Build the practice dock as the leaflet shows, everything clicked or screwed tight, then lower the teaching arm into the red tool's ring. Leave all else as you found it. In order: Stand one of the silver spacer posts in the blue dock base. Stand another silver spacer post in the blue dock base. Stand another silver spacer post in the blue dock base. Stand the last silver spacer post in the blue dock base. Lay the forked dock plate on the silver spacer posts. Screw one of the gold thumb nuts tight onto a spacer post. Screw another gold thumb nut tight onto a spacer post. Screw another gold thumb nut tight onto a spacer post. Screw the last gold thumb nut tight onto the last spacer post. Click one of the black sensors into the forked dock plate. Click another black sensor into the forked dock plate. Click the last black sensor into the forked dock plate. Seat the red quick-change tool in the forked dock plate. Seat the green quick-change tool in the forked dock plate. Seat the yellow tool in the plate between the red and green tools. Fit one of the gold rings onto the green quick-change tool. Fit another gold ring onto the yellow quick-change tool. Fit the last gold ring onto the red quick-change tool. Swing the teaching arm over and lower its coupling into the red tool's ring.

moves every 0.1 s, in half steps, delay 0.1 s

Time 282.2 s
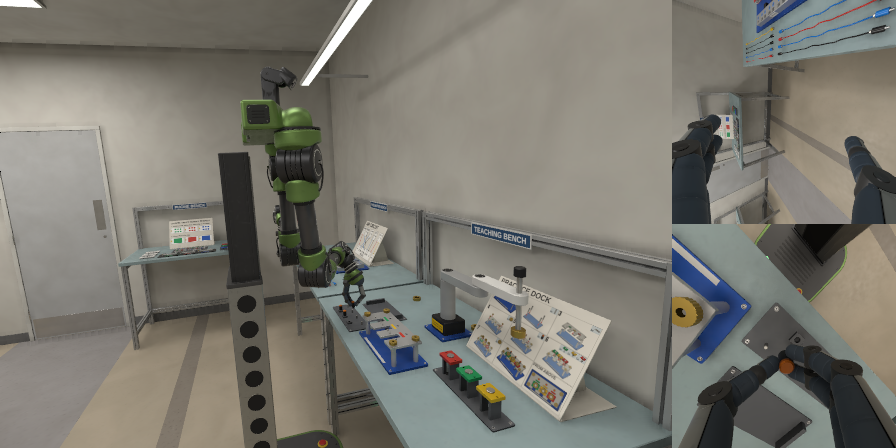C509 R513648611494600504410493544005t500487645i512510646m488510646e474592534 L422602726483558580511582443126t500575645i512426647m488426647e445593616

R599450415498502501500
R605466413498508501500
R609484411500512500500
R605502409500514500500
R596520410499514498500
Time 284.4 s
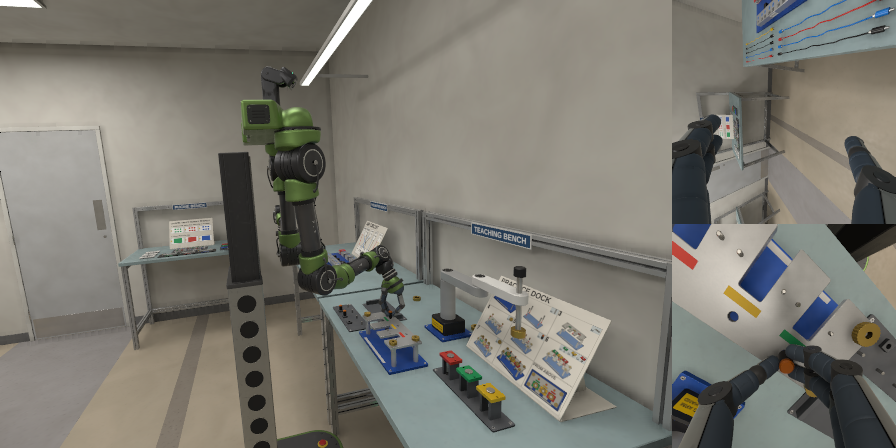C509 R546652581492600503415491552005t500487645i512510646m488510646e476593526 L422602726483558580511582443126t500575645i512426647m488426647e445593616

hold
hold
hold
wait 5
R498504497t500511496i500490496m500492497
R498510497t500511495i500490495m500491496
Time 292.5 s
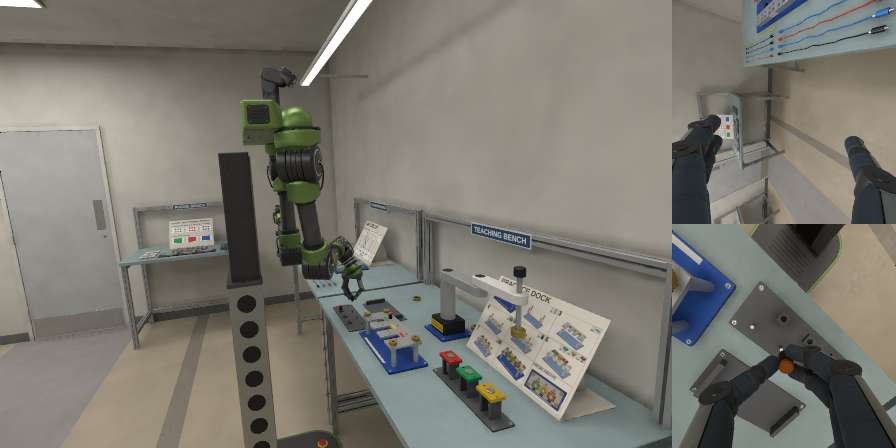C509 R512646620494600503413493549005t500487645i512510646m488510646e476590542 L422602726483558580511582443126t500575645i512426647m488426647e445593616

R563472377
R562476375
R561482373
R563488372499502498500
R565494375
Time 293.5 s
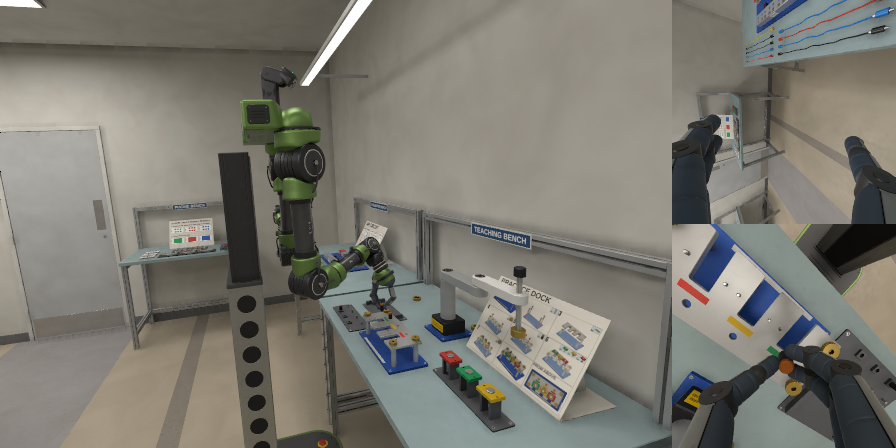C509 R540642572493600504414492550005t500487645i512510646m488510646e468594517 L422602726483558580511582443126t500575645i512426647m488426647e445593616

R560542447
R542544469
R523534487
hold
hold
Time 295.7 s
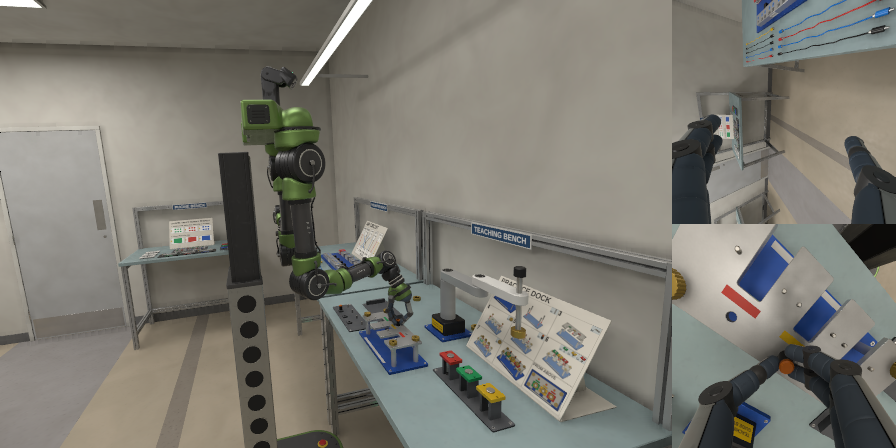C509 R550653564494600503415493551004t500488645i512509646m488509646e469593519 L422602726483558580511582443126t500575645i512426647m488426647e445593616

R498522497
hold
R496518498
R497506499
R497496499
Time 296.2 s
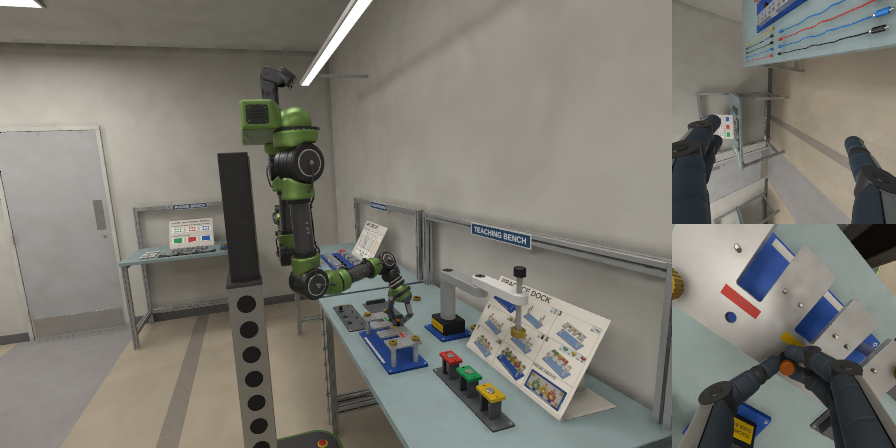C509 R550653564494600503414493551003t500489644i512509646m488509646e469593519 L421602726484558580512582443126t500575645i512426647m488426647e445593616

R497492499
R497490499
Rt500512495i500490496
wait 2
R499496498t500510496i500492497m500493497
R499500498t500503499i500497499m500498499
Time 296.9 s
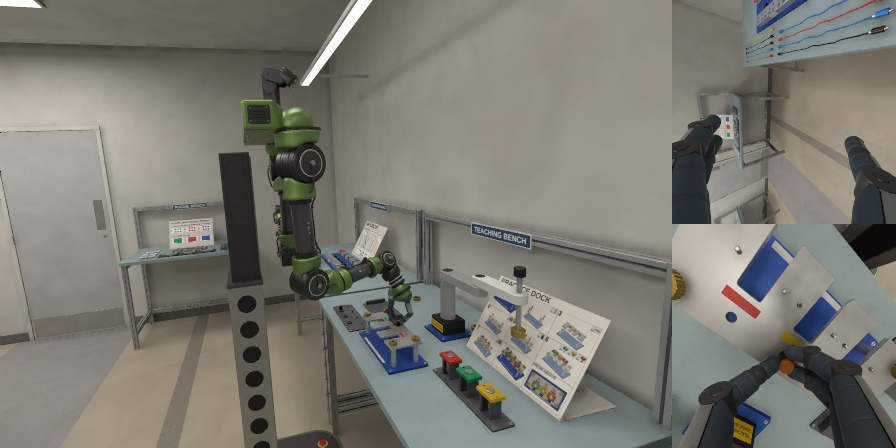C509 R550653564494600503415493551004t500488645i512510646m488509646e469594519 L422602726483558580511582443126t500575645i512426647m488426647e445593616

Rt500499500i500501500m500501500
R497494499t500498500i500502500m500502500
R496470505500498500500t500497500i500503500m500503500
R493444515500494500500t500496500i500504500m500504500
R479426544500486500500t500489500i500512500m500512500
R460426573500478500500m500510500
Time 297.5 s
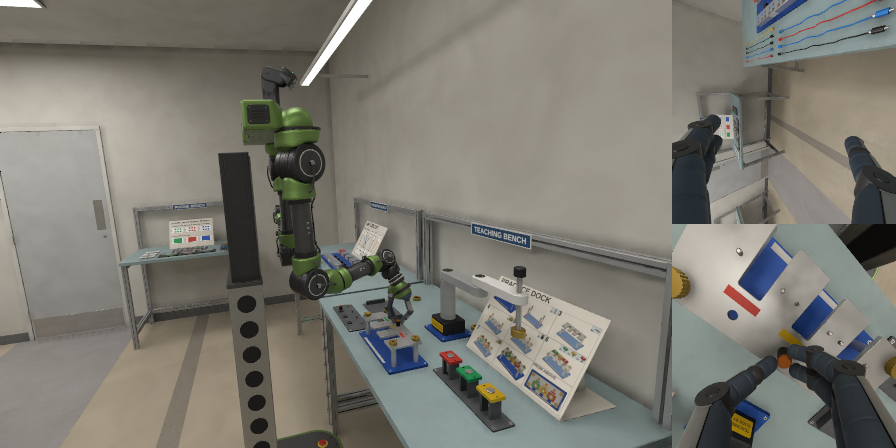C509 R549648565494600503414493550013t500483645i512514647m488513646e470593519 L422602726483558580511582443126t500575645i512426647m488426647e445593616

R441440601500474500500t500494500i500508500
R427458616500474500500t500499500i500503500
R418480621501478502500
R414496622501482502500
R411508622501484502500
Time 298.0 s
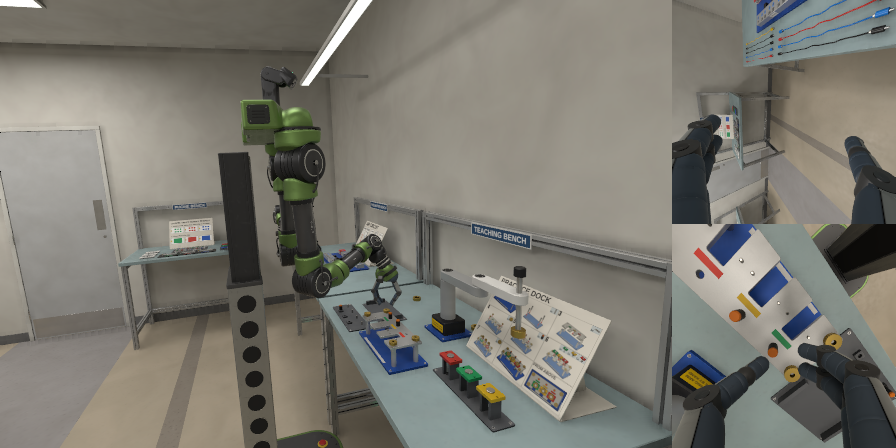C509 R537638585494600501407494535030t500476645i512523647m488522647e473593524 L422602726483558580511582443126t500575645i512426647m488426647e445593616

R411516622500484500500
R412522623501482502500
R414528622501482502500
R417532623503480501500
R417534623503480501500
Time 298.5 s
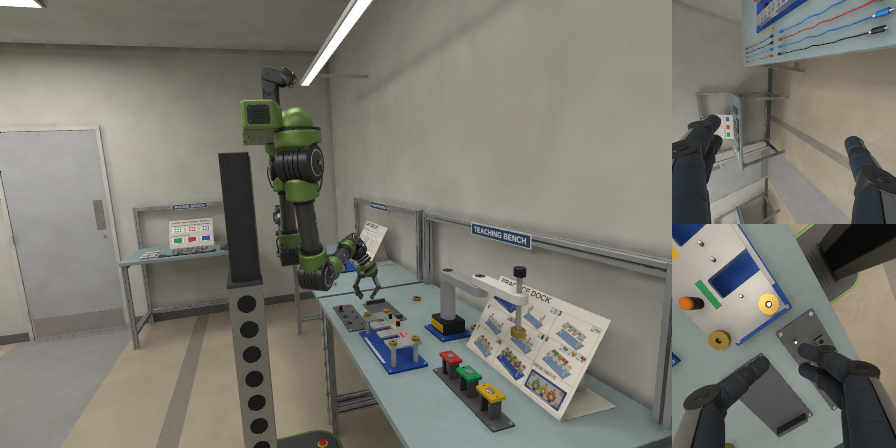C509 R520642610494600500403494524030t500476645i512523647m488523647e475592536 L422602726483558580511582443126t500575645i512426647m488426647e445593616

R419536623503478501500
R422538624501478502500
R427542623500476500500
R431548622502474499500
R435556615503472501500
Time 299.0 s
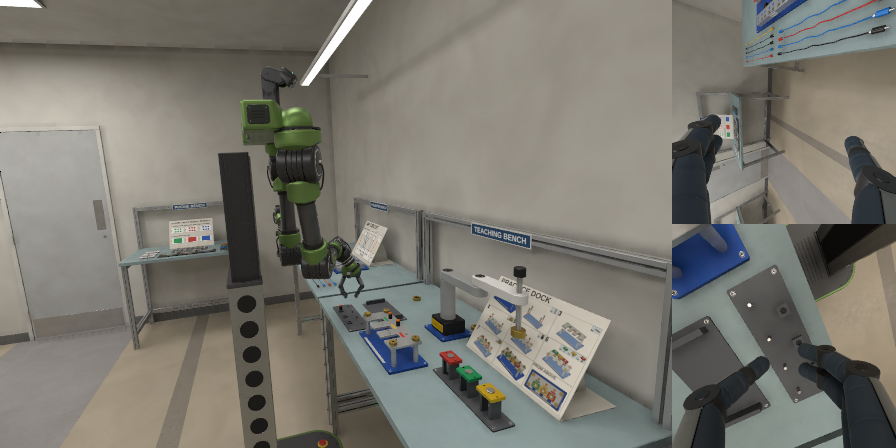C509 R505650636494600499401494509030t500476645i512523647m488523647e475586555 L422602726483558580511582443126t500575645i512426647m488426647e445593616

R444564602503474501500
R459572574503480501500
R476574546503486501500
R489572522
R497564507
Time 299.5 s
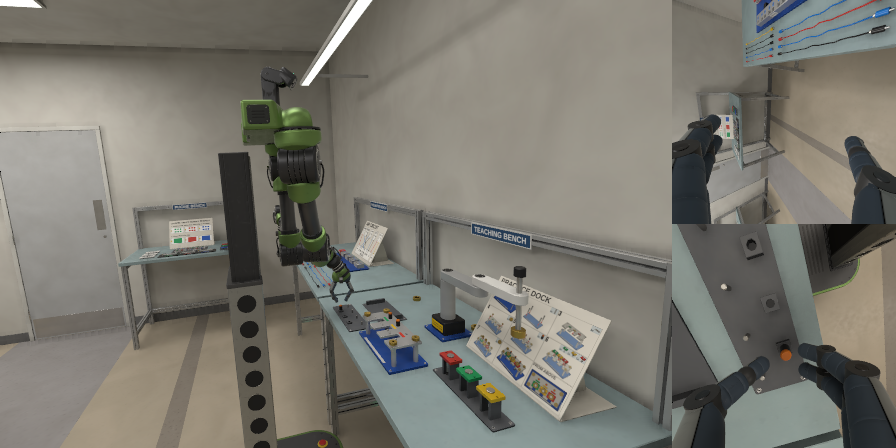C509 R496664653494600499400494494030t500476645i512523647m488523647e474576573 L422602726483558580511582443126t500575645i512426647m488426647e445593616

R500544500
hold
hold
hold
hold
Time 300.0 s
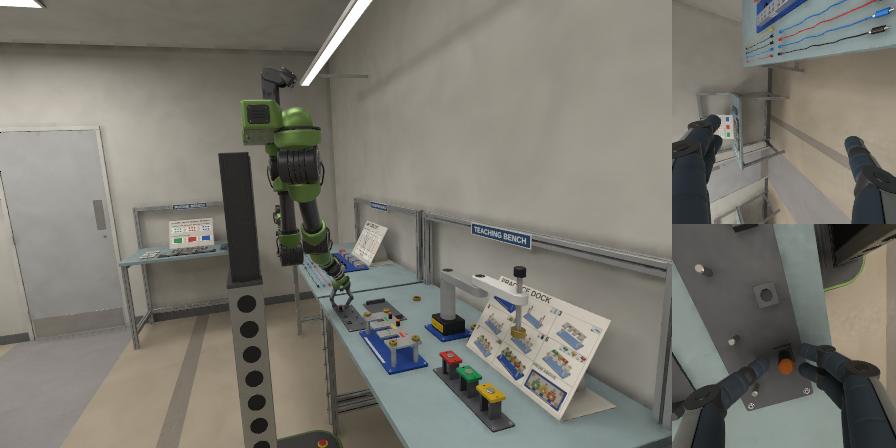C509 R496671654494600499400494493030t500476645i512523647m488523647e475572578 L422602726483558580511582443126t500575645i512426647m488426647e445593616

Rt500503500i500496500m500496500
R498496497t500504500i500495500m500495500
Rt500504500i500495500
Rt500504500i500495500m500495500
Rt500504500i500495500m500495500
Rt500504500i500495500m500495500
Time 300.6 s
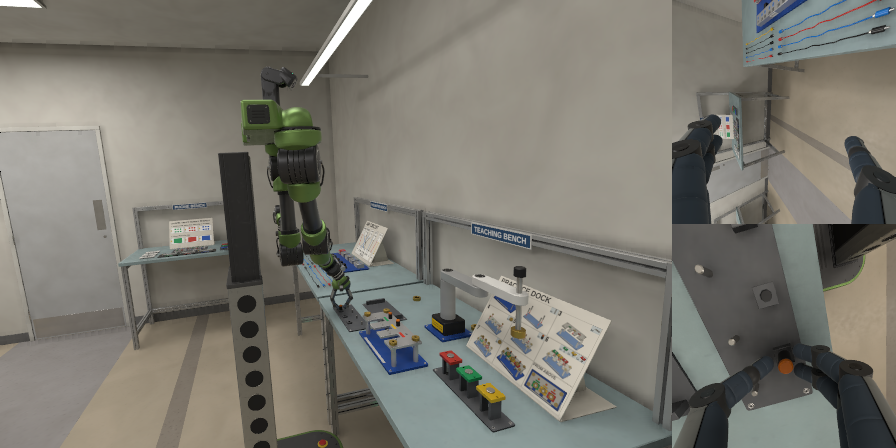C509 R496671654494600499400494493017t500482645i512516647m488516647e475573577 L422602726483558580511582443126t500575645i512426647m488426647e445593616

Rt500504500i500495500m500495500
Rt500504500i500495500m500495500
Rt500504500i500495500m500495500
Rt500504500i500495500m500495500
Rt500501500i500499500m500499500
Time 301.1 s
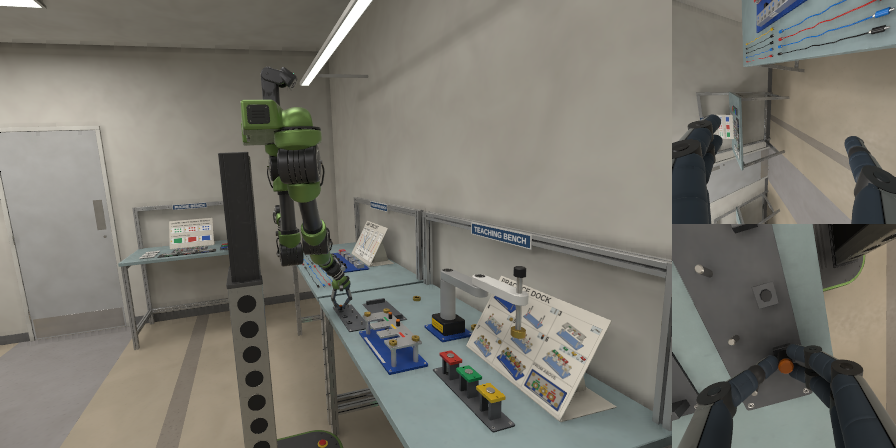C509 R496671654494600500400494493007t500486646i512510647m488510647e475573577 L422602726483558580511582443126t500575645i512426647m488426647e445593616

R501496497t500504498i500497498m500497498
R501488497t500507497i500494497m500494497
R501476497t500509496i500492497m500492497
R498466497i500493497m500493497
R498462497m500493497
R498470497
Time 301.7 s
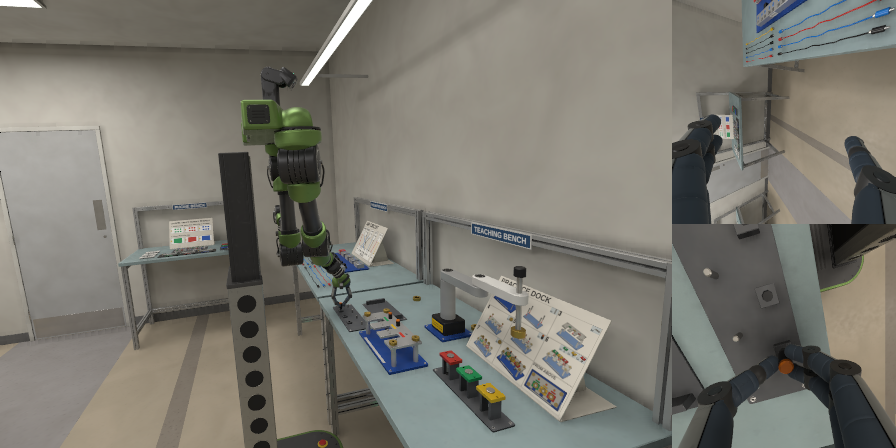C509 R496666654494600500400494493005t500487645i512509646m488510646e474575574 L422602726483558580511582443126t500575645i512426647m488426647e445593616

Rm500493497
hold
hold
hold
R534488475500492500500
R567476449500486500500
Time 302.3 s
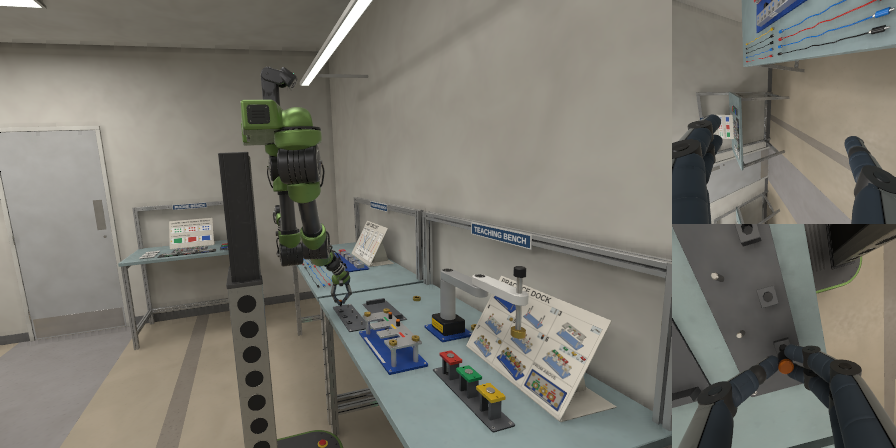C509 R497664653494600499400494493005t500487645i512509646m488509646e474577572 L422602726483558580511582443126t500575645i512426647m488426647e445593616

R591464421500482500500
R594454404500484500500
R588450391500486500500
R581448384500490500500
R573448380500492500500
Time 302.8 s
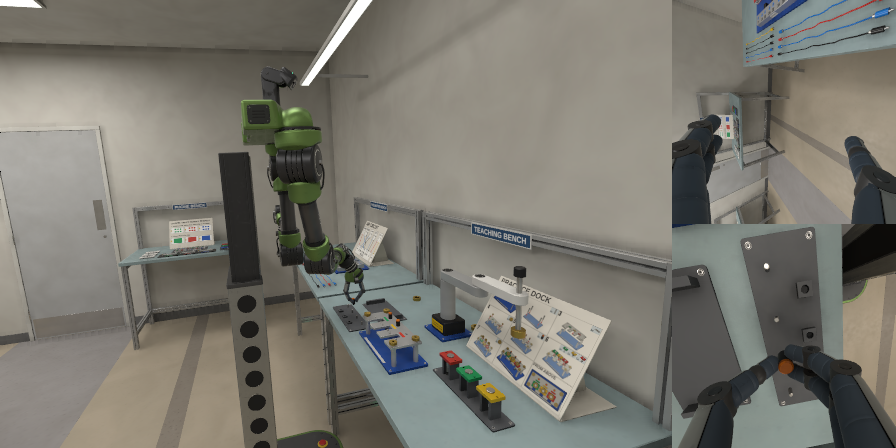C509 R515656635493600499402493482005t500487645i512509646m488509646e478587550 L422602726483558580511582443126t500575645i512426647m488426647e445593616

R569450378
R564450374
R562452371
R559454370
R558458368500502500500
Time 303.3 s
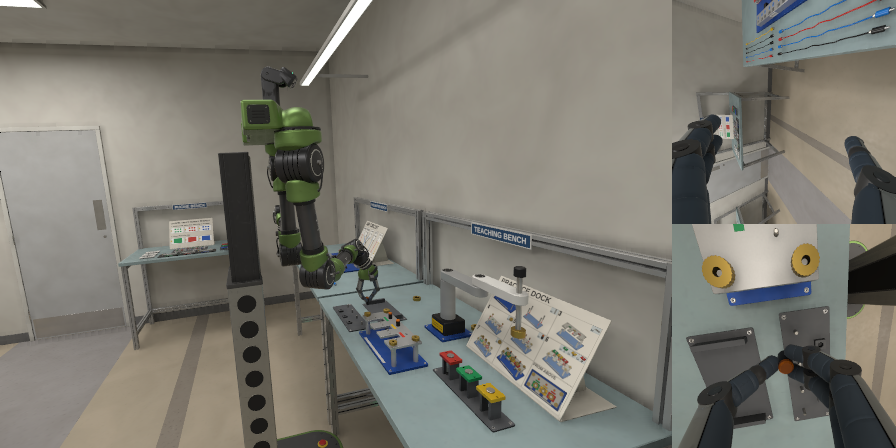C509 R528646611493600499402493480005t500487645i512509646m488509646e475592531 L422602726483558580511582443126t500575645i512426647m488426647e445593616

R555462368500504500500
R554466366500508500500
R553470365500510500500
R553474362499510498500
R553482362497512499500
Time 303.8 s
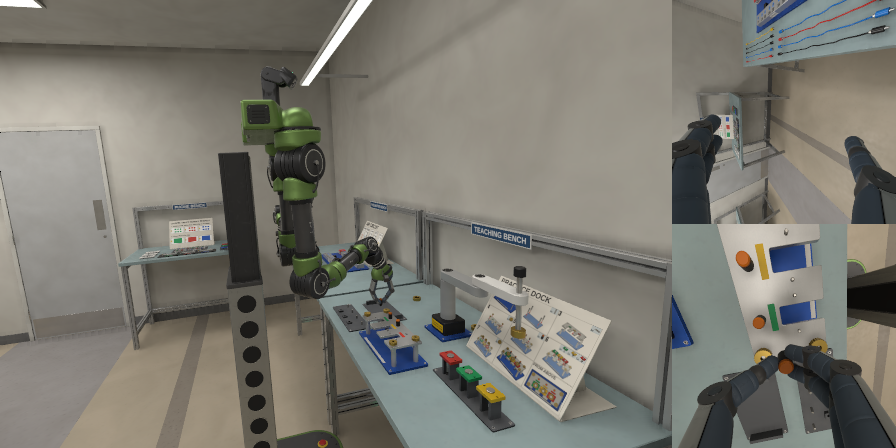C509 R539639584493600500401493485005t500487645i512509646m488509646e468594518 L422602726483558580511582443126t500575645i512426647m488426647e445593616

R552490360497514499500
R553502362498516501500
R553514365500518500500
R549530374500518500500
R544544390499518498500
